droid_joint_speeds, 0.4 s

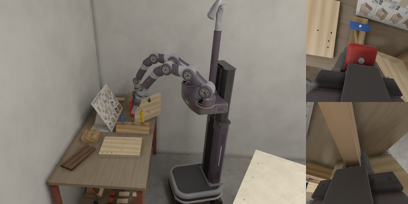R joints 26 58 16 76 4 33 31, 472 -382 885, -3 6 -100, -86 -50 0, 22. L joints -35 51 21 68 -27 20 47, 547 -110 958, 39 -8 -92, -21 -98 -1, 46. Torso joints 812. Base. Camera 681 1608 1908, -15 -88 -45, -99 17 0

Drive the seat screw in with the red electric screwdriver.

[0.00, 0.00, 0.00, 0.00, 0.00, 0.00, 0.00, 1.00, 0.01, -0.37, -0.14, 0.23, 0.34, 0.23, -0.45, 0.62, 0.000, 0.000, 0.000, 0.000]
